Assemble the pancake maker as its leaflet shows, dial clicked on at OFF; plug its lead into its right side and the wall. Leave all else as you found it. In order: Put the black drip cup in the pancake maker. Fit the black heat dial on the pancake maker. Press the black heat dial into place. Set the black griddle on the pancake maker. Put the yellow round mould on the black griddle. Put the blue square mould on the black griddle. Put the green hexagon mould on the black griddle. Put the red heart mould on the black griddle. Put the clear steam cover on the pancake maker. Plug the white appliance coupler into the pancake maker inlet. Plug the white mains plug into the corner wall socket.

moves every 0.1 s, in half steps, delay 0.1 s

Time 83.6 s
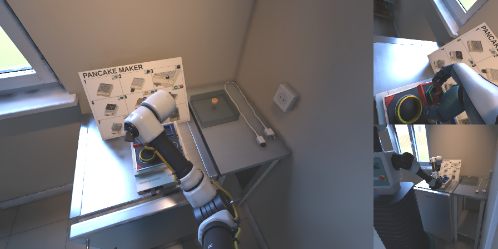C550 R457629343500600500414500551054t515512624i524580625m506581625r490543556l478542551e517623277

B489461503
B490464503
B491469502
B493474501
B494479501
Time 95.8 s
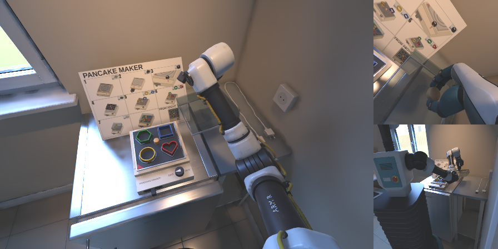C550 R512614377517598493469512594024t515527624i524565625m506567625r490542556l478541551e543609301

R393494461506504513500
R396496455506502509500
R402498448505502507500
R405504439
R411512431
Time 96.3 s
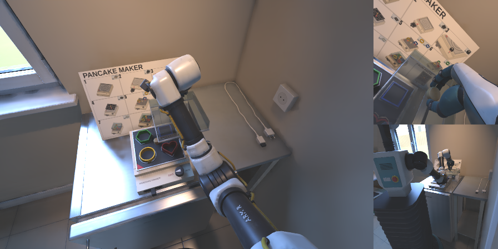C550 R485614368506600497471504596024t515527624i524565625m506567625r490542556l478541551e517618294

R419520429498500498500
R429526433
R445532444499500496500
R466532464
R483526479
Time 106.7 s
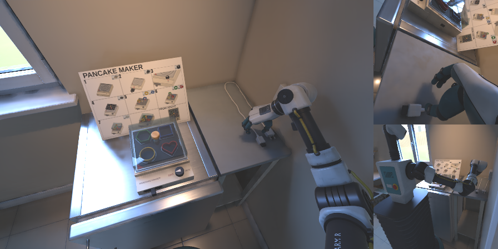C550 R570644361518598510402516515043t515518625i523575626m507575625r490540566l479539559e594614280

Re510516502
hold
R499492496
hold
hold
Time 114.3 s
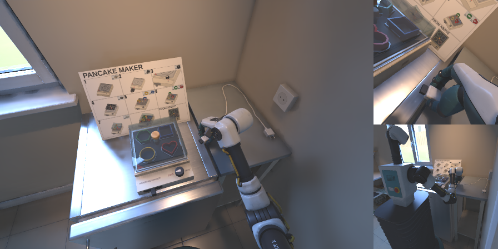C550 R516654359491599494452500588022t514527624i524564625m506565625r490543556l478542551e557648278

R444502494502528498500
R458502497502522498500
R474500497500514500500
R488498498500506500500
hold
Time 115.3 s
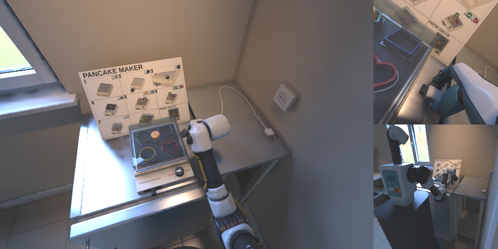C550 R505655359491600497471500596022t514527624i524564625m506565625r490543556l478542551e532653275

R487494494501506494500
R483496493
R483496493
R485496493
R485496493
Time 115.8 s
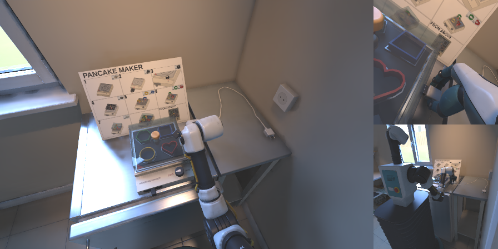C550 R502654358494600498474501597022t514527624i524564625m506565625r490543556l478542551e525653273

R485496493
R485496493
R487496494
hold
hold
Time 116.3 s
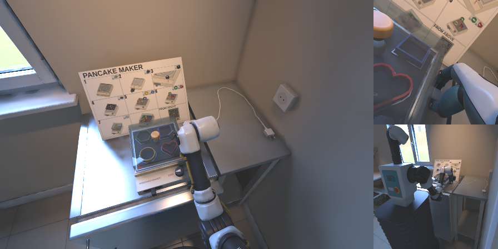C550 R499654357494600498474501597022t513527624i524564625m506565625r490543556l478542551e521653272

R489498494t506530488i497483494m500486493
R485498491500502502500t507532487i497482494m500484493
R483498491500504502500t507533487m499484493
R481498491500504500500i497481493
R479498490500502500500
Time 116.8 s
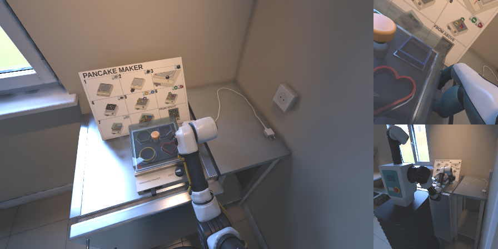C550 R498654357494600498477500597022t512528624i523564626m506565625r490543556l478542551e518653271

R477498490
R483498491
R487498492500500502500
R493498495500498502500
R498498498500496502500
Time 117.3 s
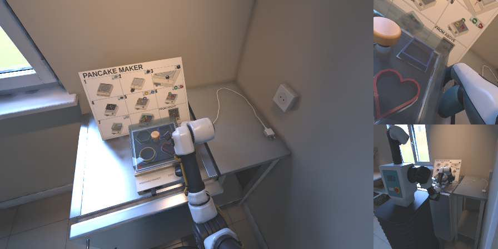C550 R497654356494600499478500597022t512528624i523564625m505565625r490543556l478542551e516652270

R502496498
R506496499500496500500
hold
hold
R502498498
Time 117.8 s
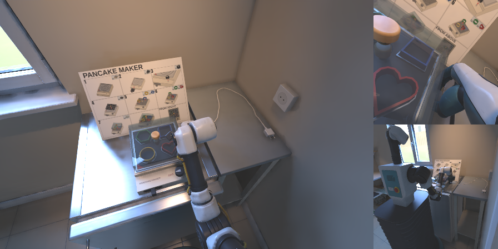C550 R497654356493600498474500597022t514527624i523564626m506565625r490543556l478542551e519653271

hold
hold
R500498498t504518495i499490497m500492497
R498496498t499500500i500499500m500500501
Rt500498500i500502500m500502500
R498494498t500496500i499504500m500504500
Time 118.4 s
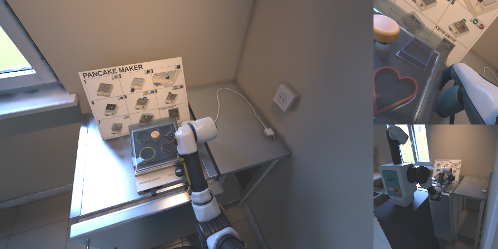C550 R497654356493600498474500597024t515526625i524564626m506565626r490543556l478542551e519653271

R504484499t500491499i500511499m500510499r500499502l500499501
R508474499t500480499i500522499m500522499r500497503l500499503
R516464503500506498500t501473500i500529500m500529500r500498506l500499503
R524462504501512496500i500521500m500521500r500499504l501499506
R537468507502522490500
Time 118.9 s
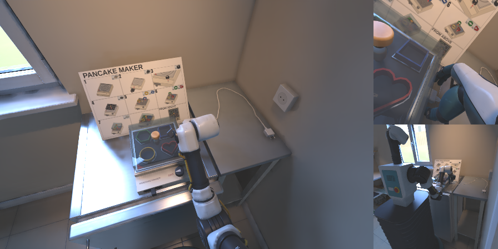C550 R499650357494600498476500597068t515506624i523588626m506588625r490540559l478541554e519651274

R552480507502530486500r500500502l500500503
R561490509502536486500r500500502l500500502
R565494509500536486500r500500502
R567498512500538486500t500501500r500500502
R567498512500538486500r500500502l501499501
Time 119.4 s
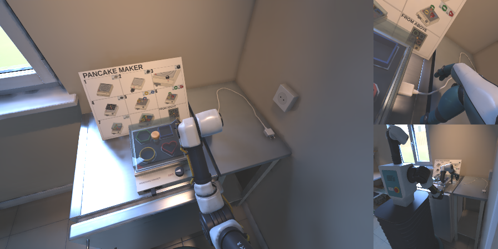C550 R513646360504600500502500600089t515495624i523598625m506598625r490540564l478540559e522650277

R569500512500538486500r500500502
R569500512498538486500
R569502512498538487500
R567502512496538487500
R569502512496538487500
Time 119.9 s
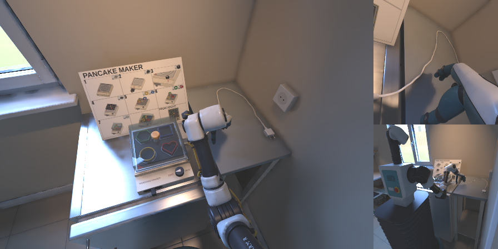C550 R533647364515599495539499592088t515496624i523598625m506598625r490540566l479539560e530647282

R571502512496538489500
R571504512496538489500
R571504512494538489500
R571502512494538489500
R573502511492538490500
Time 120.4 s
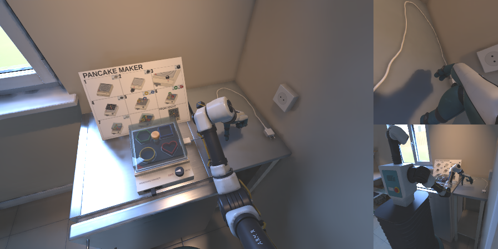C550 R550649367521597485565498576088t515496624i523598625m506598625r490540566l479539560e536643288

R575504511492538490500
R575504511492538490500
R575504511492538490500
R575504513491536492500
R573504513491534492500
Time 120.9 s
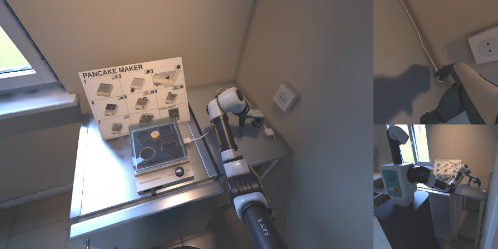C550 R572651370520593468588497547088t515496624i523598625m506598625r490540566l479539560e543630299

R567502512491532492500
R555500508495526495500
R538500505496518497500
R518498499498508498500
R505496497500502498500
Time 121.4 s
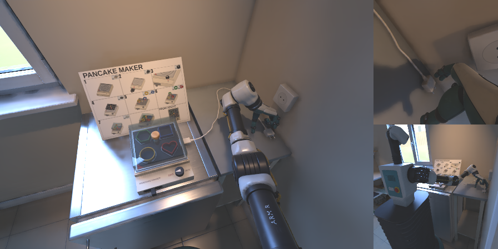C550 R585652373515590459596496526088t515496624i523598625m506598625r490540566l479539560e544617306

hold
hold
hold
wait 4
R503508494
R507522495
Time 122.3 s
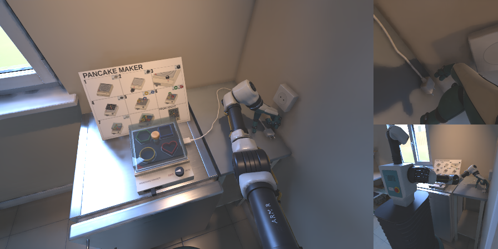C550 R586653373516590458597495526088t515496624i523598625m506598625r490540566l479539560e544616307

R507530497500502500500
R500528498
R495516495500500502500
R491504492499500506500
R489496494499500508500
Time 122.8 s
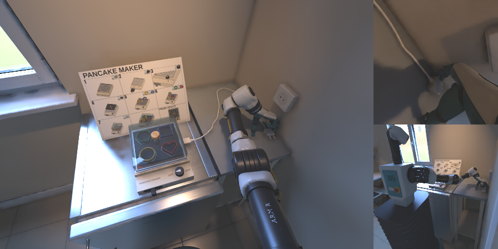C550 R587659373515589458597496525088t515496624i523598625m506598625r490540566l479539560e543616307

R489494494499500506500
hold
hold
hold
Rt500505500i500495500m500495500
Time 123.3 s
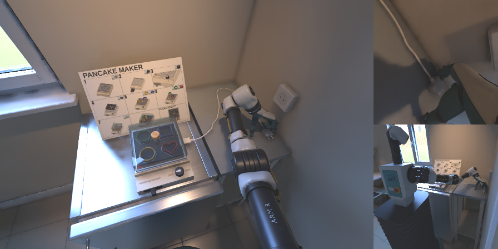C550 R585659373511590457597500525088t515496624i523598625m506598625r490540566l479539560e543616307

hold
Rt500505500i500495500m500495500
Rt499505500i500495500m500495500
Rt499505500i500495500m500495500
Rt500505500i500495500m500495500
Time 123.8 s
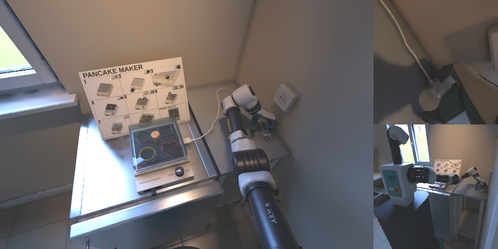C550 R585659373511590457597500525073t515503624i523591625m506591625r490540566l479539560e543616307

Rt500504500i500495500m500495500
Rt500504500i500495500m500495500
Rt500504500i500495500m500495500
Rt500504500i501495500m500495500
Rt500504500i501495500m500495500
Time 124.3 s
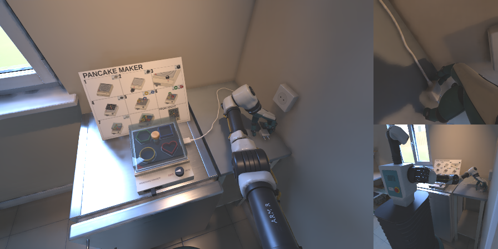C550 R585659373511590457597500525059t515509624i523584625m506583625r490540566l479539560e543616307

Rt500504500i500495500m500495500
Rt500504500i500495500m500495500
Rt500504500i500495500m500495500
Rt500504500i500495500m500495500
Rt500504500i500495500m500495500
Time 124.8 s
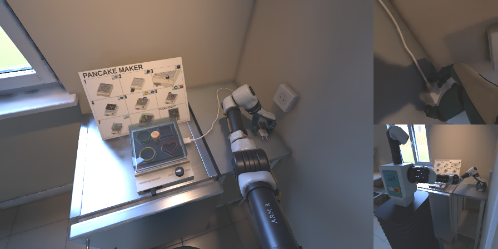C550 R585659373512590457597499525046t515515624i524578625m506575625r490540566l479539560e543616307

Rt500504500i500495500m500495500
Rt500504500i500495500m500495500
Rt500504500i500495500m500495500
Rt500504500i500495500m500495500
Rt500499500i500497500m501500500
